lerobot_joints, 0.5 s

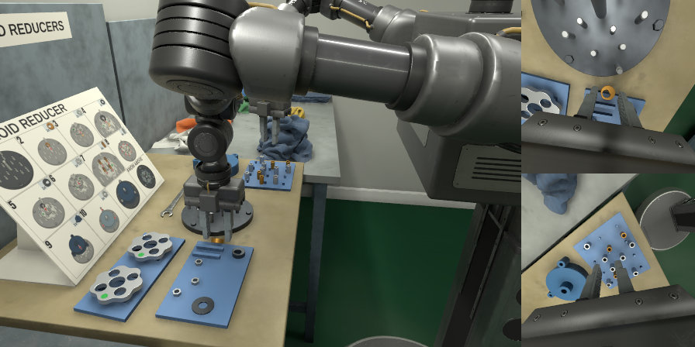R joints 117 32 -125 121 -62 10 104, 460 -240 958, 0 0 -100, -94 34 0, 25. L joints 102 15 -119 102 -63 6 -95, 505 131 879, 0 1 -100, -100 0 0, 36. Torso joints 720. Base. Camera 300 713 1306, 17 -89 -43, -98 -19 0
{"right_j1.pos": 117.3, "right_j2.pos": 31.7, "right_j3.pos": -124.5, "right_j4.pos": 120.6, "right_j5.pos": -62.0, "right_j6.pos": 10.4, "right_j7.pos": 104.0, "right_grip.pos": 23, "left_j1.pos": 101.7, "left_j2.pos": 14.9, "left_j3.pos": -118.8, "left_j4.pos": 101.6, "left_j5.pos": -63.0, "left_j6.pos": 6.3, "left_j7.pos": -94.7, "left_grip.pos": 33, "t1.pos": 720.4, "forward.pos": 0.0, "left.pos": 0.0, "turn_left.pos": 0.0}

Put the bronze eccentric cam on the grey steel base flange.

{"right_j1.pos": 117.3, "right_j2.pos": 31.8, "right_j3.pos": -124.6, "right_j4.pos": 120.6, "right_j5.pos": -62.0, "right_j6.pos": 10.4, "right_j7.pos": 104.0, "right_grip.pos": 23, "left_j1.pos": 100.8, "left_j2.pos": 14.9, "left_j3.pos": -119.2, "left_j4.pos": 101.0, "left_j5.pos": -62.5, "left_j6.pos": 5.5, "left_j7.pos": -95.2, "left_grip.pos": 33, "t1.pos": 720.4, "forward.pos": 0.0, "left.pos": 0.0, "turn_left.pos": 0.0}
